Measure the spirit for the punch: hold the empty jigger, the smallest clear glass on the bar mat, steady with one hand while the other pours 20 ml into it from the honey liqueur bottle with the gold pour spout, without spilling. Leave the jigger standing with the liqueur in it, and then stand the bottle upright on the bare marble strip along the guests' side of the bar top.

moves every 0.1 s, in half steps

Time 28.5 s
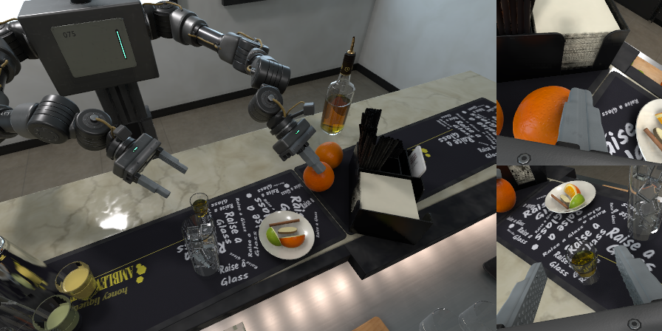C545 R462624357583547470467500406069e343600383 L550629371566557452441500419000e504600470

R500500500 L524498527
L519498522
L515496520
L512498517
L508500513
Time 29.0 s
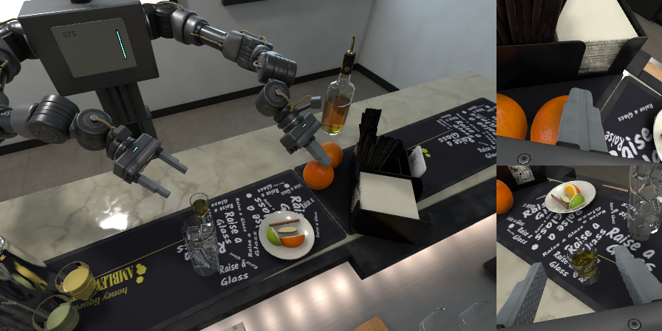C545 R462624357583547470467500406069e343600383 L555628377566557452441500419000e508600475

L505498507
L502494504
L498486502
L495478505
L484464514
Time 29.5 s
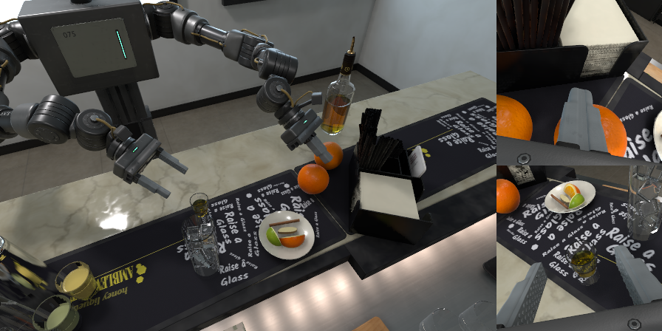C545 R462624357583547470467500406069e343600383 L555626378566557452441500419000e508599476

L473454526498504500540
L457450542496510499540
L445454556495516495540
L441460558497518494540
L446468553497516494540
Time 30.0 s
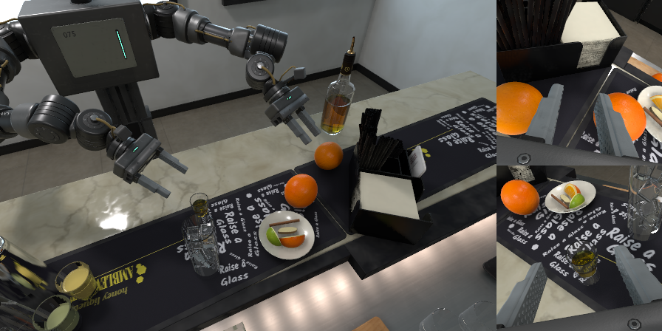C545 R462624357583547470467500406069e343600383 L544615389563554444434500425041e513599484

L464478533498510498540
L482490514500506500532
L494498503
hold
hold
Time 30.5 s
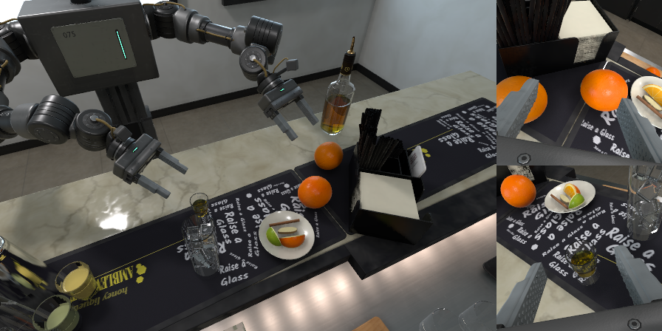C545 R462624357583547470467500406069e343600383 L540613392561553441431500428080e515599488

hold
hold
hold
L498500498
hold
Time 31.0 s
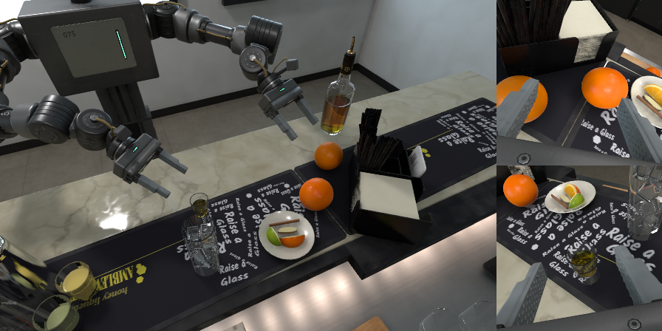C545 R462624357583547470467500406069e343600383 L540613392561553441431500428080e515599488

L498500498
hold
hold
hold
L499504494498496500519
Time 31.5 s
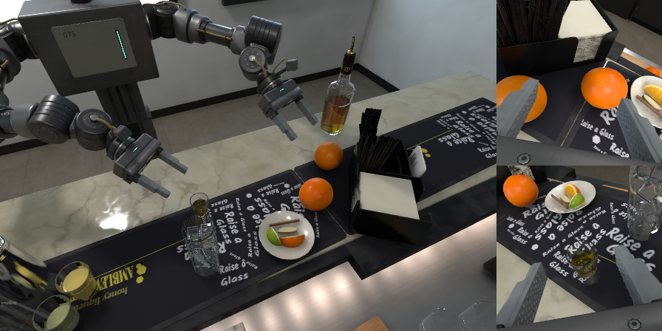C545 R462624357583547470467500406069e343600383 L540613392561553441431500428080e514599488

L498508488496490502500
L499518478493482507500
L498524470491476509500
L499534460489470511500
L498538456488466514500
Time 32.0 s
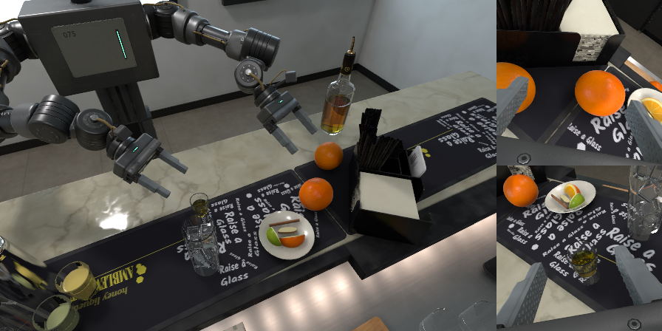C545 R462624357583547470467500406069e343600383 L540619385567554449445490417099e510601480

L498542452486462514500
L498540454486462514500
L496542452486462514500
L498540454486462516500
L498542452486462516500
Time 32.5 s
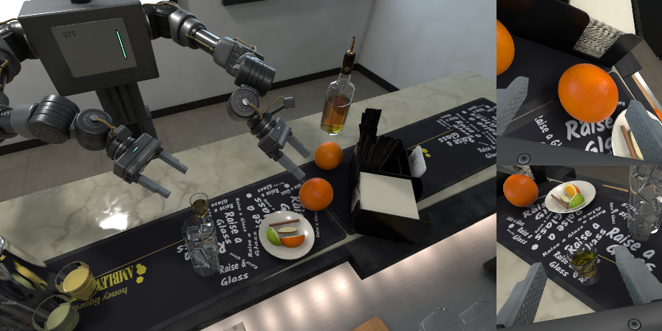C545 R462624357583547470467500406069e343600383 L540629374573558465476475406099e499602464

L500540454486464514500
L505542457487470512500
L513544462489476509500
L524544471493484505500
L531540478496490502500
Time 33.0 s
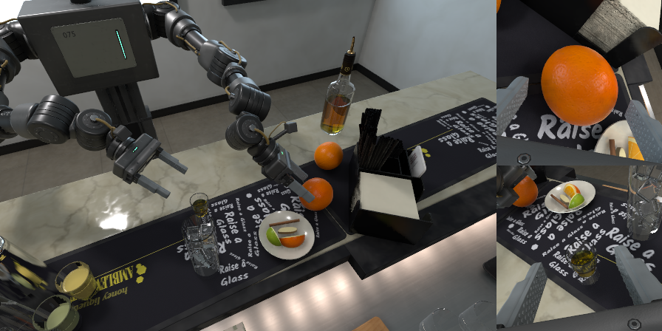C545 R462624357583547470467500406069e343600383 L542639366575562476497467406099e486600451

L534534485498496500500
L529526488
L521518493
L513510494
L508504497
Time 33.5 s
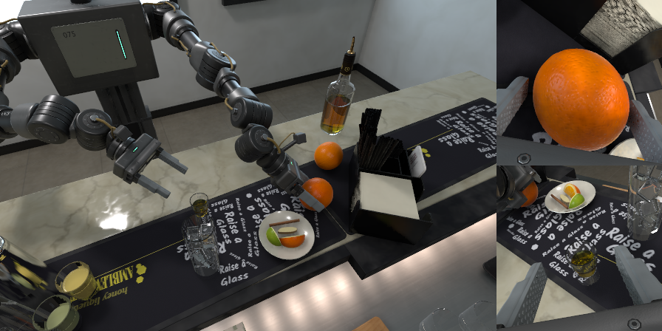C545 R462624357583547470467500406069e343600383 L548645363575562477499466406099e478599445

L504502498
hold
hold
hold
L500500500500500500496
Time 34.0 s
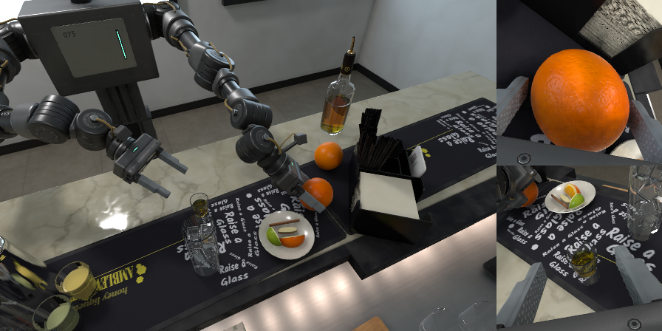C545 R462624357583547470467500406069e343600383 L548645363575562477499466406099e477599445

hold
L498498500500500500496
L498498500500500500496
L500498502500500500496
L500500502500500500496
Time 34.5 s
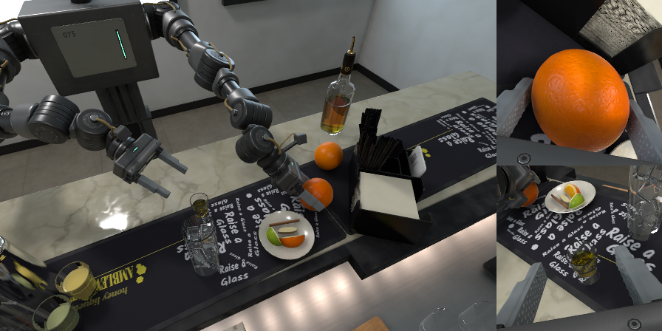C545 R462624357583547470467500406069e343600383 L548645363575562477499466406087e477599445

L500500500500500500496
L500500500500500500496
hold
L500500500500500500496
hold
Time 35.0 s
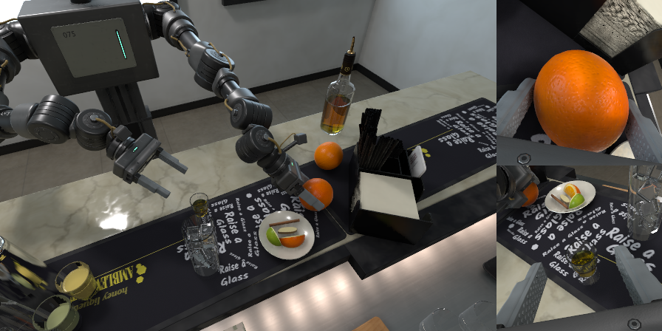C545 R462624357583547470467500406069e343600383 L548645363575562477499466406084e477599445

L500500500500500500496
hold
hold
L500496500498500500500
L500494502494498503506
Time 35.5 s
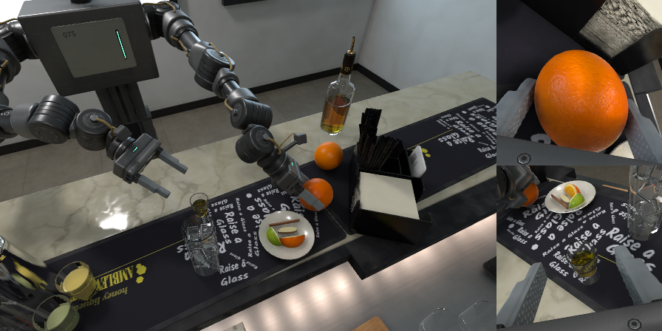C545 R462624357583547470467500406069e343600383 L548645363575562476499465406083e478599445

L501488504489496507500
L501484508485492510500
L499480510477490513500
L500480512472488518500
L502480514468486520500
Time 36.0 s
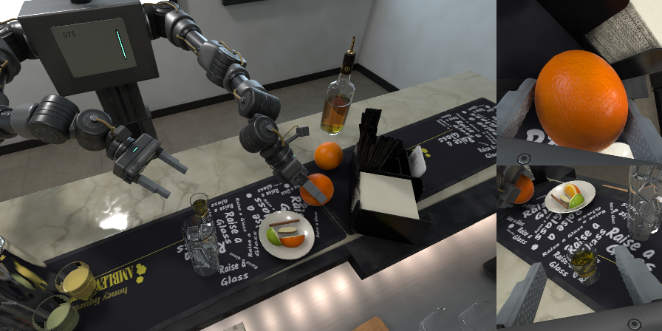C545 R462624357583547470467500406069e343600383 L549642365570566471511451414083e486600451

L502484514467484522500
L502486514466484520500
L500490514466484520500
L502488514466484520500
L502492514467484522500
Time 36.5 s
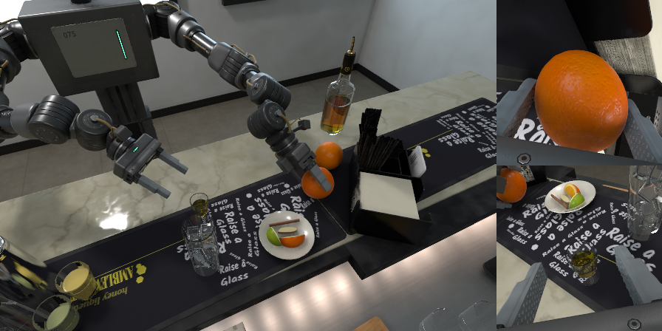C545 R462624357583547470467500406069e343600383 L549639368563568461531433433083e495606460

L502490514465484523500
L502492514467484522500
L502494514466484520500
L502494514466484520500
L500496514466486520500
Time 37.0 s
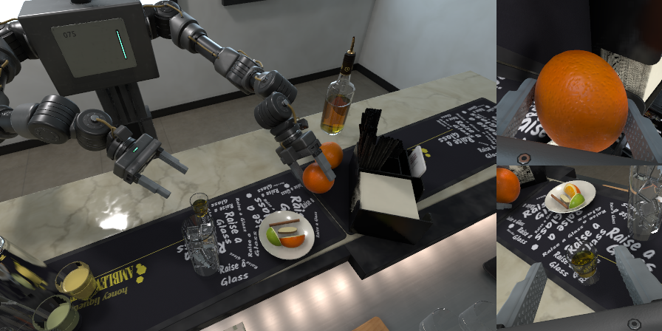C545 R462624357583547470467500406069e343600383 L550638371556566450552425459083e499614468

L502496514467486522500
L500498514467484522500
L502498514466484520500
L502500514464484521500
L502500514464484521500
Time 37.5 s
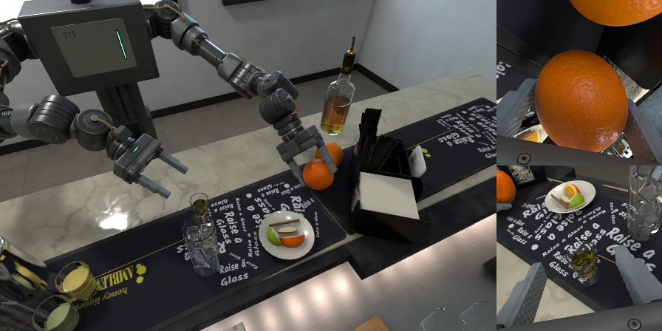C545 R462624357583547470467500406069e343600383 L551638374552560439569428487083e501624475

L502500514465484523500
L502500512466484520500
L502502512466484520500
L501504510466484520500
L502504512470486520500
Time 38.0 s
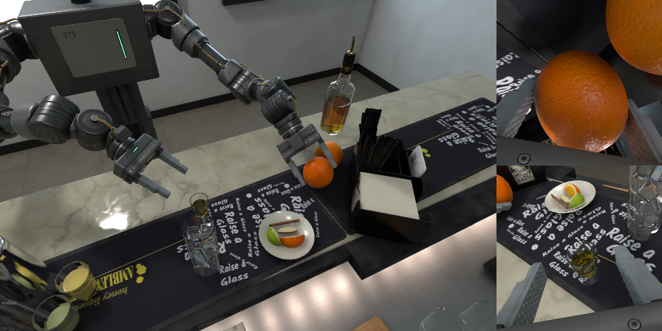C545 R462624357583547470467500406069e343600383 L551639377550551430580442516083e500634482

L504506512474488517500
L504506512479492513500
L503508510485494508500
L501506508490496503500
L501504506
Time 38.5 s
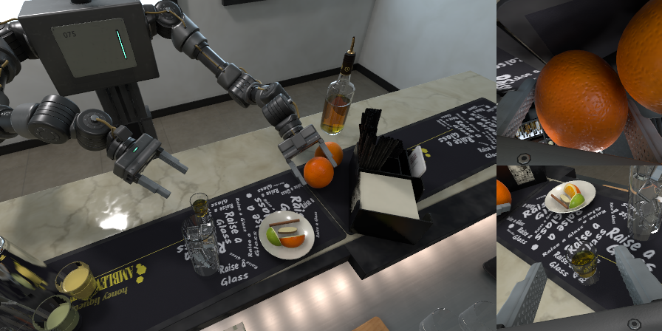C545 R462624357583547470467500406069e343600383 L552641379550546427583452527083e498640486

L501502504498498500500
hold
hold
hold
L498500500
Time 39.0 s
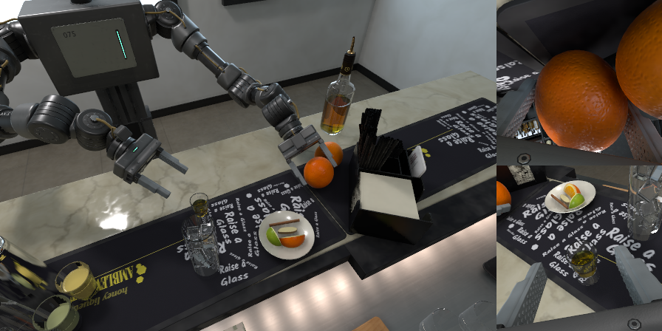C545 R462624357583547470467500406069e343600383 L552642379551545427583453528083e498640487

hold
L498502502
L498504502500500500511
hold
hold
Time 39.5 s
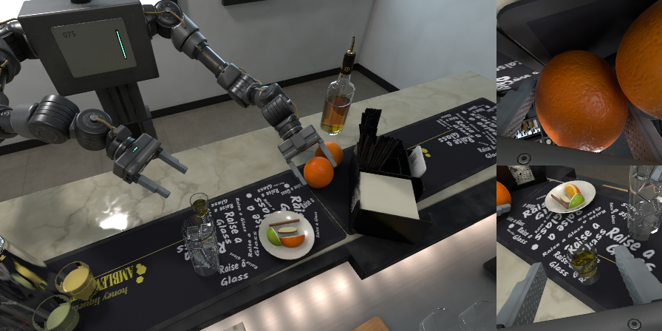C545 R462624357583547470467500406069e343600383 L552642379551545427583452529083e498641487

hold
hold
hold
L500500500
hold
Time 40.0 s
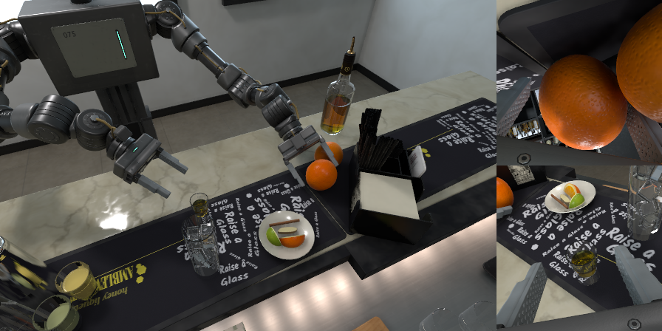C545 R462624357583547470467500406069e343600383 L552642379551545427583452529094e498641487

hold
hold
hold
hold
L498498502
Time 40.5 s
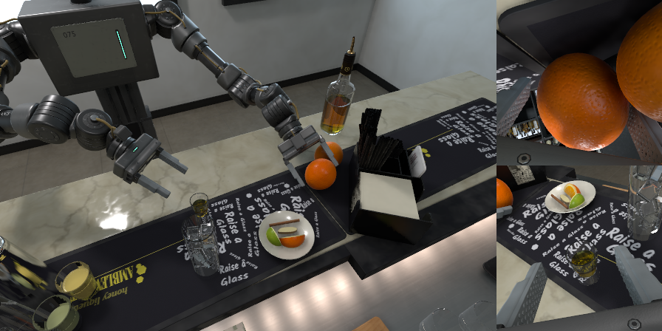C545 R462624357583547470467500406069e343600383 L552642379551545427583452529094e498641487

L495494507
L492488515
L487480522
L480468531
L473454540
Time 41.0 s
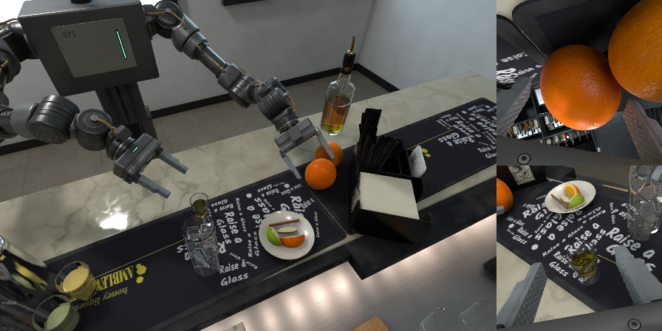C545 R462624357583547470467500406069e343600383 L549638384551545427583452529094e498642490

L466438547
L462426551
L460418552
L464416549
L473426538
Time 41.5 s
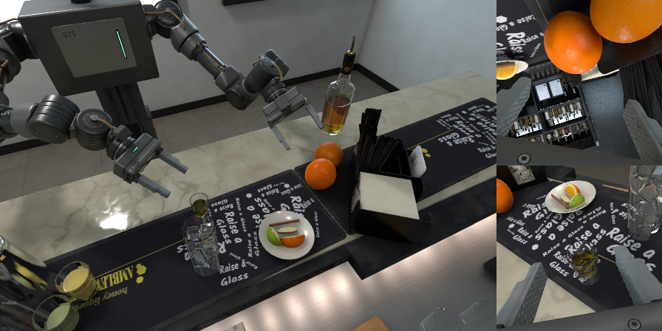C545 R462624357583547470467500406069e343600383 L541620396551545427583452529094e496642486

L479432525500502500500e536434483
L486456516e569420531
L496476517502500502500e566432546
L498496512e531464524
L499496504
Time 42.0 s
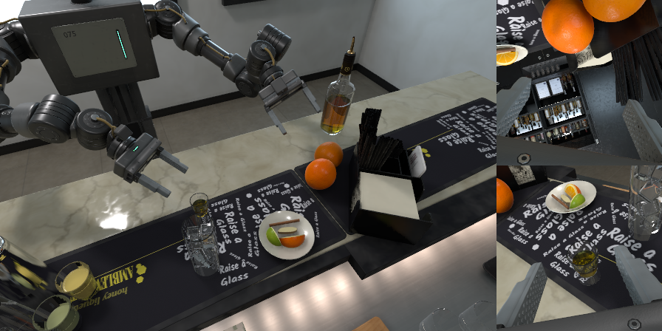C545 R462624357583547470467500406069e343600383 L539612400551545427583452528094e505629488

hold
hold
hold
hold
hold
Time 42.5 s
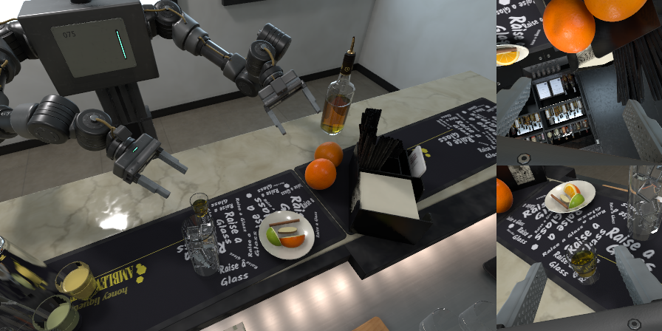C545 R462624357583547470467500406069e343600383 L538612400551546427583453528094e506629488

hold
hold
hold
hold
hold
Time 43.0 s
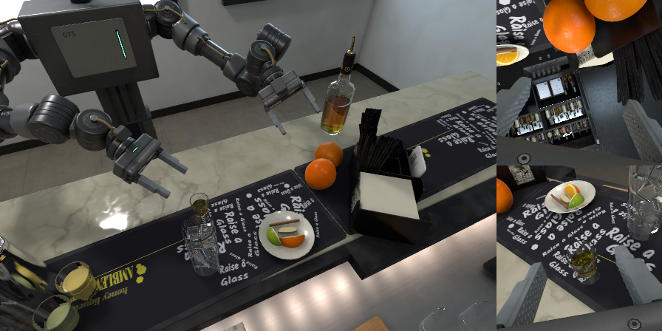C545 R462624357583547470467500406069e343600383 L538612399550546427583453528094e506629488

hold
hold
hold
hold
hold
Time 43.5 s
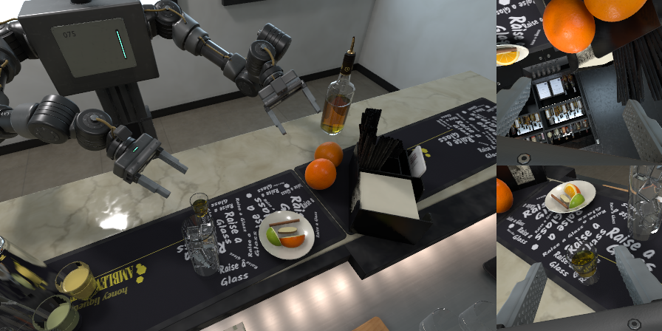C545 R462624357583547470467500406069e343600383 L538612399550546427583453528094e506629488

done
